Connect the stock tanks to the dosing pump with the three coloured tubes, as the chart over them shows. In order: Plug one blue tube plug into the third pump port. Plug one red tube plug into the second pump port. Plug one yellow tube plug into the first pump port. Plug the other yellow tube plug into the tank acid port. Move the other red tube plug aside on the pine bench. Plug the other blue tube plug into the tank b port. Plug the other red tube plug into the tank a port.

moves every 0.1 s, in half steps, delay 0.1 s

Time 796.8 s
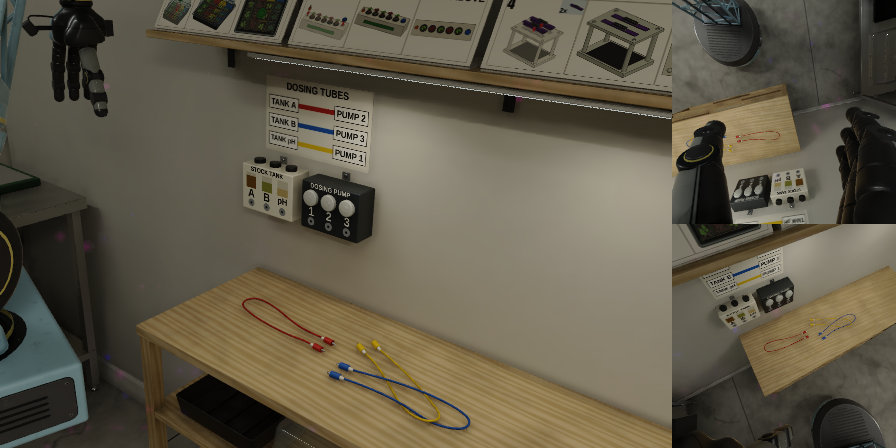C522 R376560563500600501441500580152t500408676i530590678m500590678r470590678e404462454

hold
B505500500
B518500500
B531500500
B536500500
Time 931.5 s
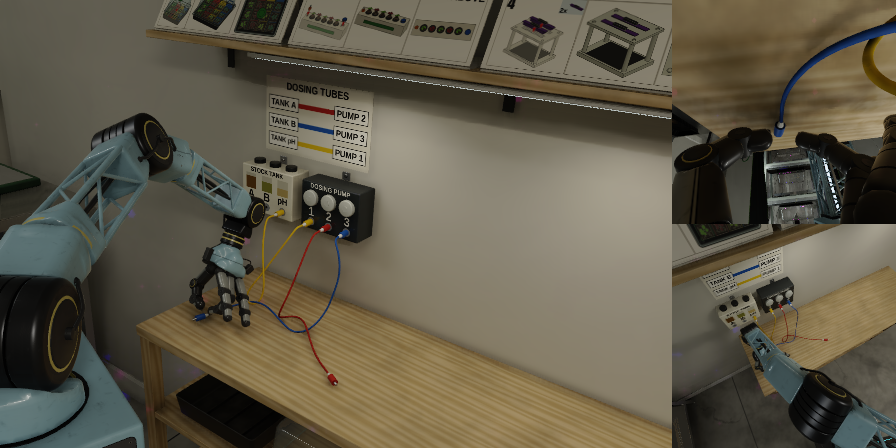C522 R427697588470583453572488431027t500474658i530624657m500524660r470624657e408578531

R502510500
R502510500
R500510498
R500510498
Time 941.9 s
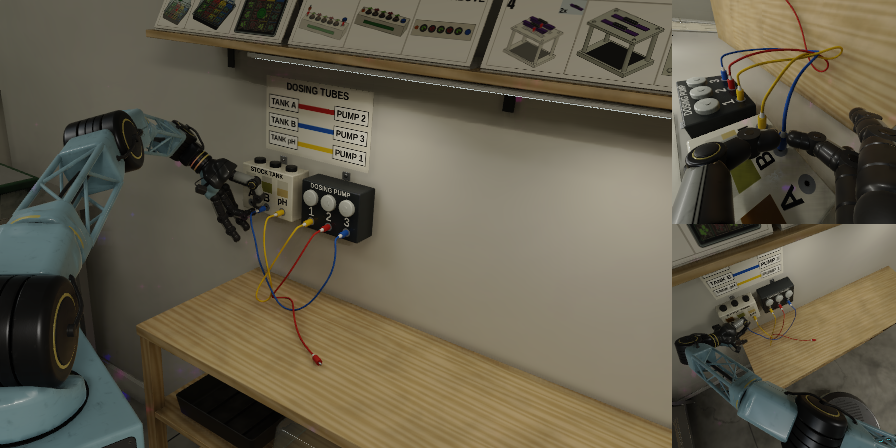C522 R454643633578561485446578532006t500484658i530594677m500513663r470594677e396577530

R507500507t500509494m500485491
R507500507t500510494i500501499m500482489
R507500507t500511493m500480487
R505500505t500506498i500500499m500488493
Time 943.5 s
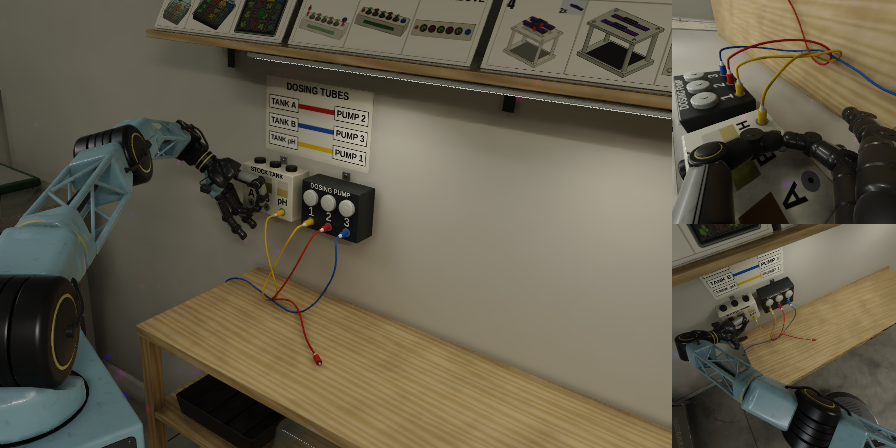C522 R457643635578560485446578532000t500486656i530591678m500508660r470590678e399583531

Rt500502499i500517492m500494496r500518492
Rt500508495i500510495m500486490r500511495
Rt500513492i500501499m500480485r500501499
Rt500510494i500492505m500485489r500493504
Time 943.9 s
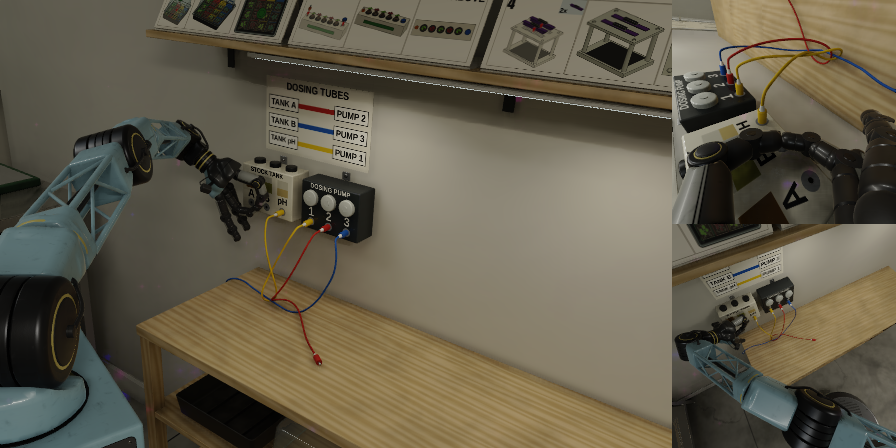C522 R457643635578560485446578532000t500487655i530606671m500505657r470606671e399583531

Rt500505497m500491494r500492505
R497500496t500502498i500494503m500494496r500494503
R484500482t500496500i500504497m500503499r500504498
R470500466500498502500t500487501i500515491m500516502r500514491
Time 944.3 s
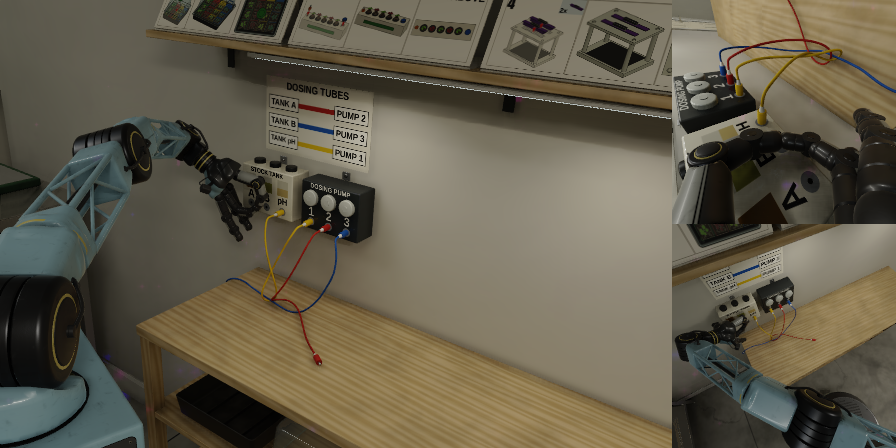C522 R455643633578560485446578532000t500485655i530600674m500506657r470601674e397579531

R461500455501496506500t500482503i500521487m500523504r500523484
R460504451501494508500t500485502i500519487m500520503r500520485
R462510449500490514500t500492502i500513490m500511502r500514489
R462516449501486522500t500498500i500508493m500503500
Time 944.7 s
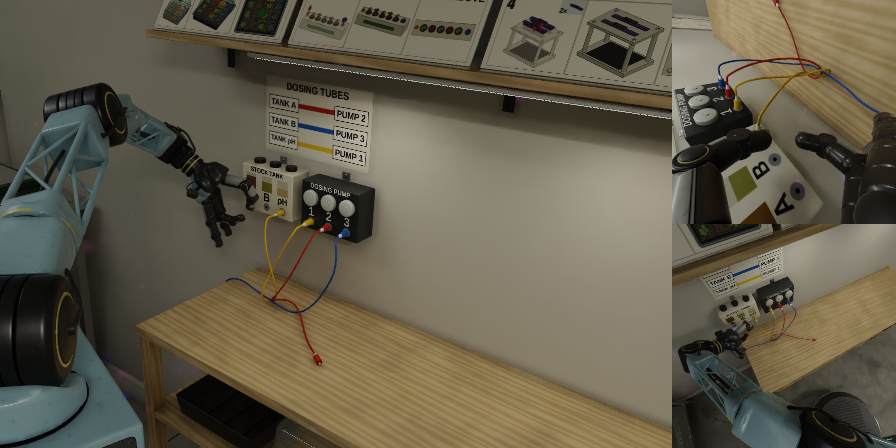C522 R447645624576565489440575529033t500471657i530621660m500527660r470622659e388558524

R464520447501482528500m500499500
R463524443498478532500t500502501
R459528441496476534500t500502501i500503497m500498500
R462524445492476531500
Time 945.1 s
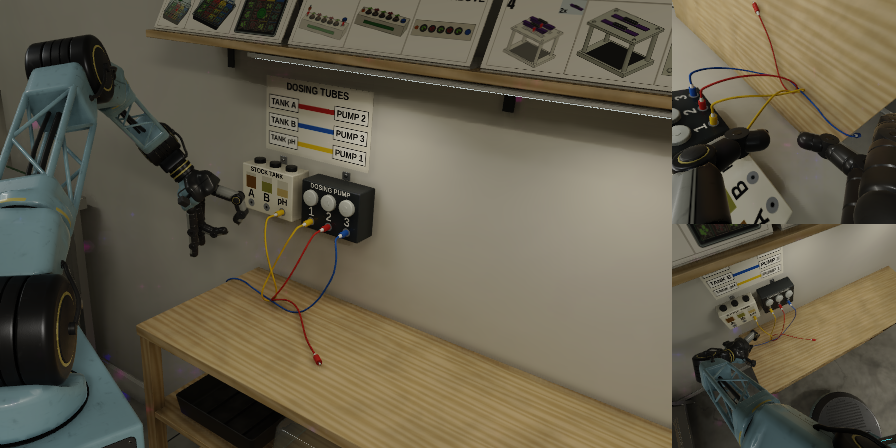C522 R437651611559581501420558515031t500472658i530622659m500526660r470625657e390536514

R467518454493478527500
R476514467493484521500t500501500m500499500
R485510476494490515500
R494506487t500501500m500499500
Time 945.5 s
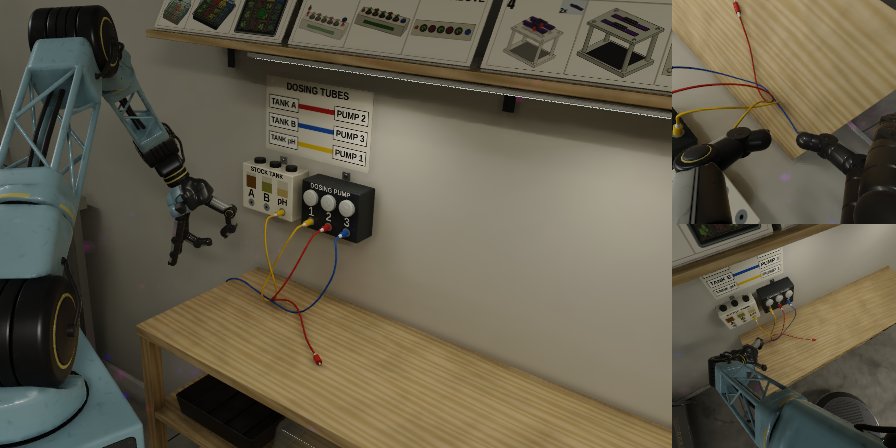C522 R433654604548587503413548503029t500473658i530623659m500525660r470625657e397527508

hold
Rt500501500
hold
hold
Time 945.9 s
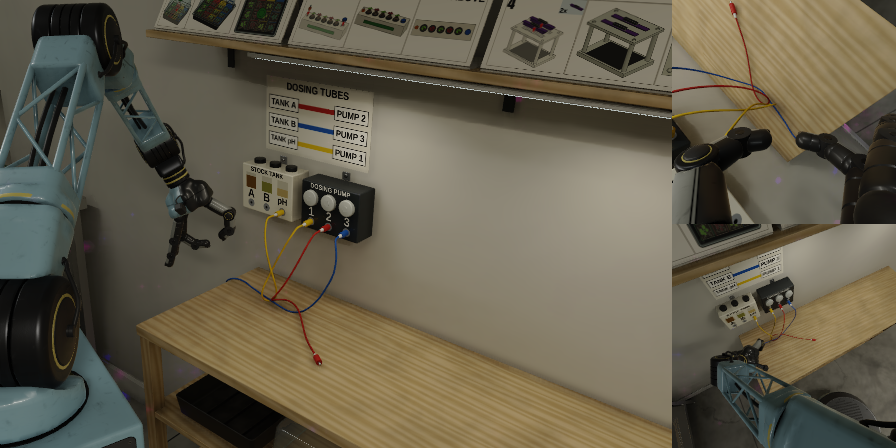C522 R432655604547588502412547503028t500473658i530623659m500524660r470625657e397527508

B505500507
B515500522
R498500502 B526501537
R498502502 B535502550
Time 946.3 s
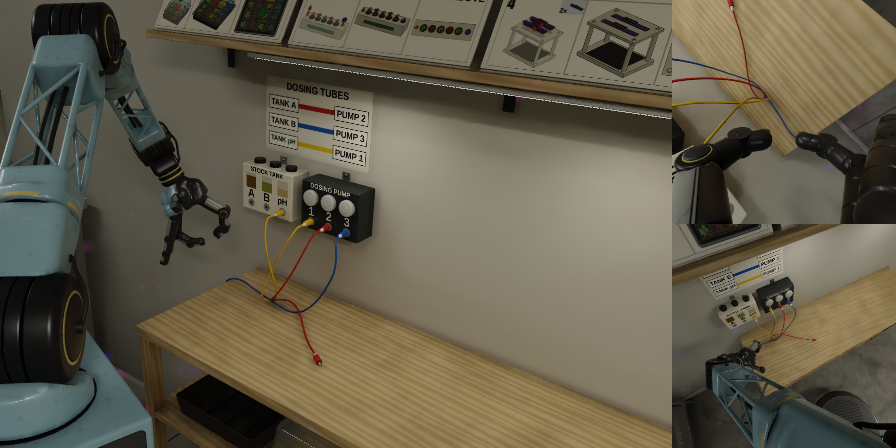C522 R424655610547588505412547497028t500473658i530623659m500524660r470625657e395527512

B541502558
R498500500500498500500 B545502561
B544502561
B540502558
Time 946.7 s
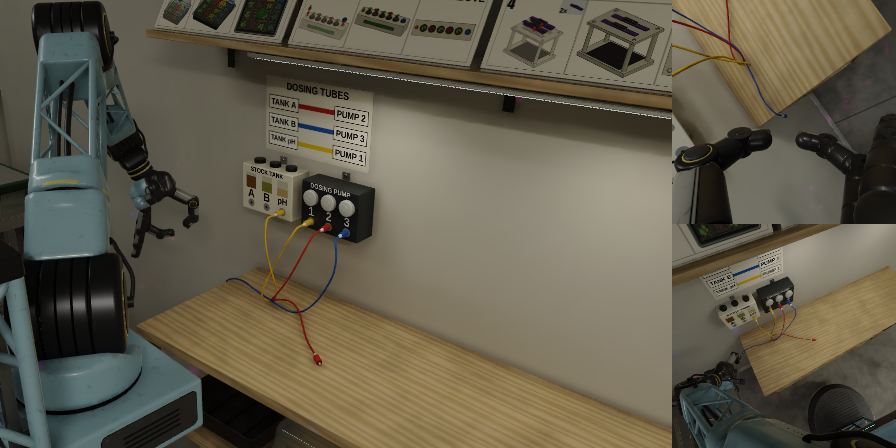C522 R399655624545588514414547481028t500473658i530623659m500524660r470625657e389526522

B533502548
B524501534
R504498500 B513500517
hold
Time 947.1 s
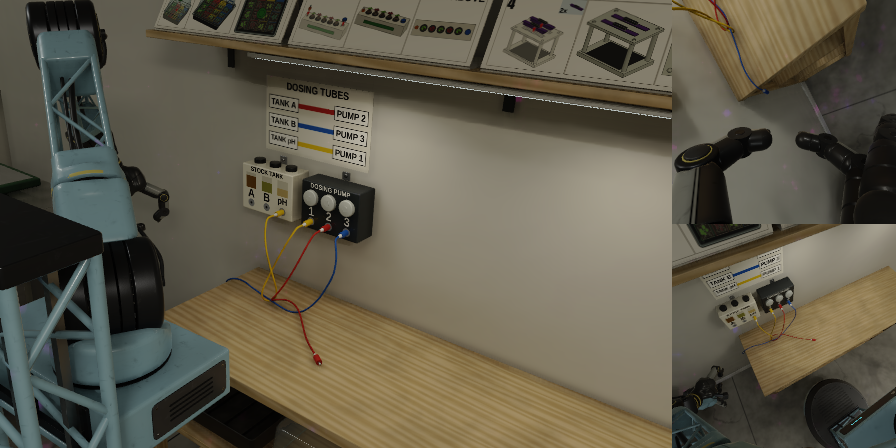C522 R384655631544588519417547472028t500473658i530623659m500524660r470625657e384527528

R504498498
hold
R502500500500502500500
hold
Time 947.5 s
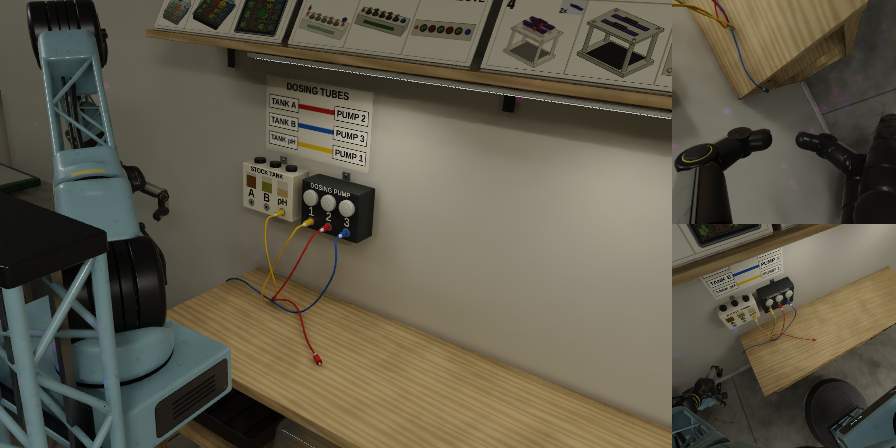C522 R384655630543588519416547472028t500473658i530623659m500524660r470625657e384527528

hold
hold
R504502500
R517516506494498501500
R537532513485496504500
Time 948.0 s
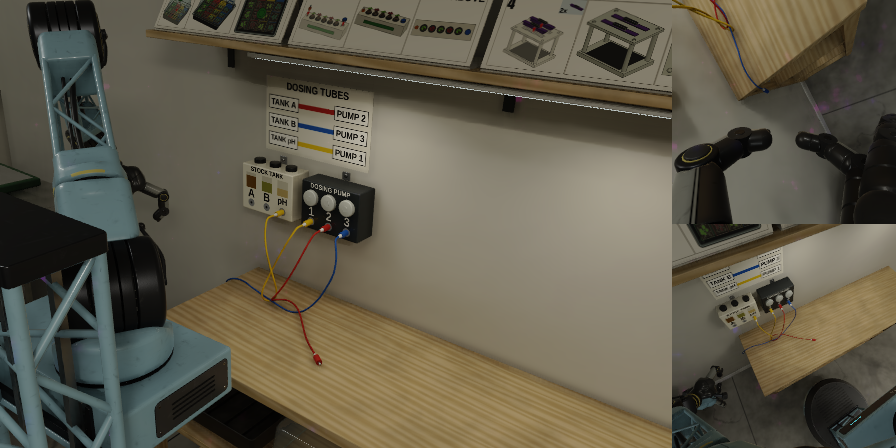C522 R385656631543588517416547471028t500473658i530623659m500524660r470625657e385528529

R560550521479494506500
R572562523475494505500
R575566525473492505500
R575568527471490505500
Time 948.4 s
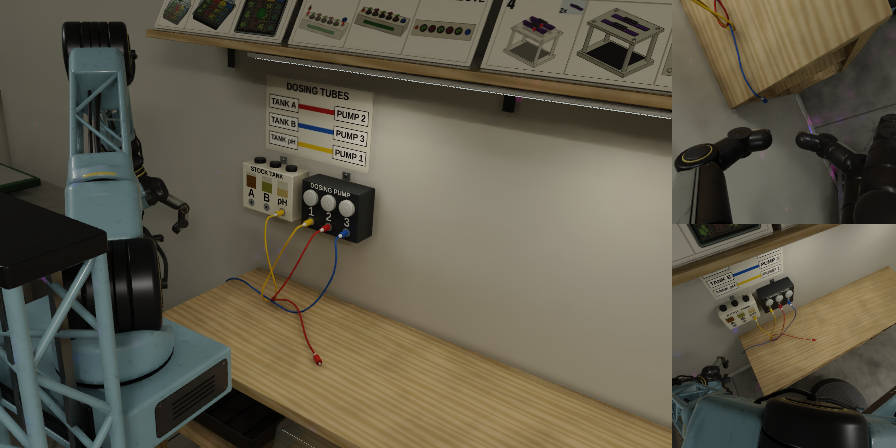C522 R399668635540592503417538459028t500473658i530623659m500524660r470625657e396539541

R577570526471490503500
R577570526472490501500
R573568527472490499500
R569566527474490499500
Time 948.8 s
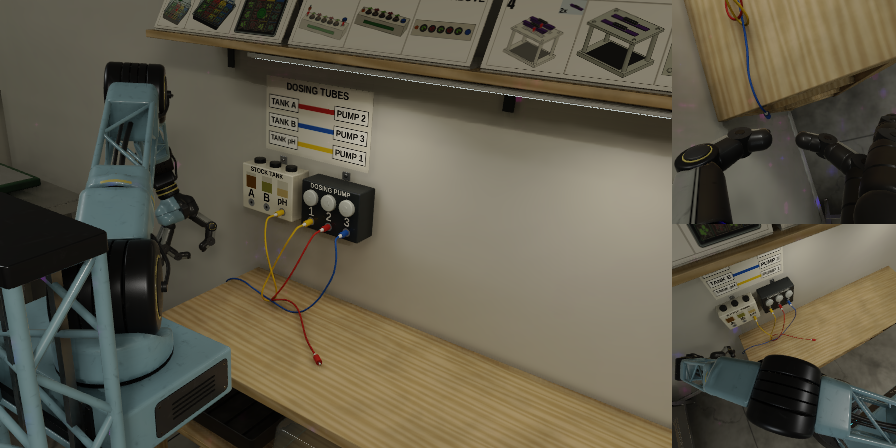C522 R417685642540590483421525444028t500473658i530623659m500524660r470625657e407561554

R558568523478490499500
R547568524482490498500
R534568522488494497500
R522568521494496497500
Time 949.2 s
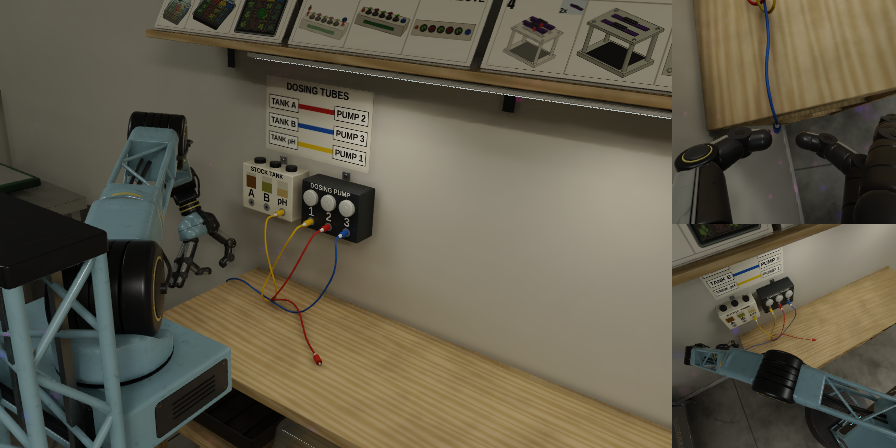C522 R426698646542587475424518437028t500473658i530623659m500524660r470625657e412587561

R510556517
R505540513500498498500
R501522508
hold
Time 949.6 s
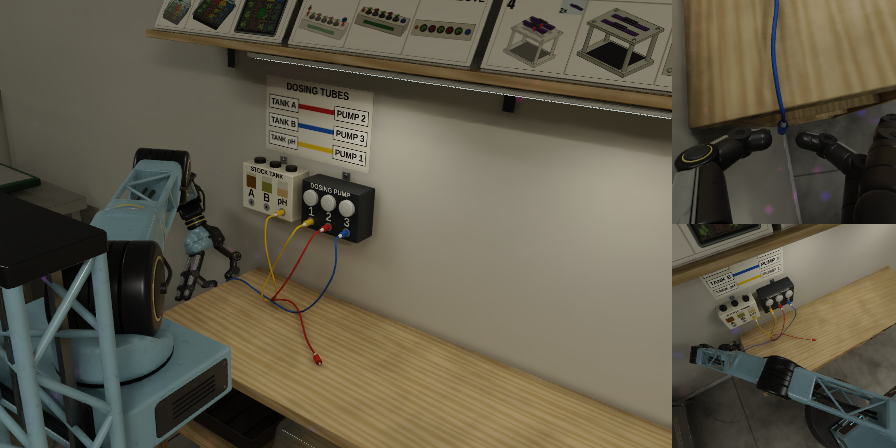C522 R428708649543586474425518436028t500473658i530623659m500524660r470625657e412602561

hold
hold
hold
hold
hold
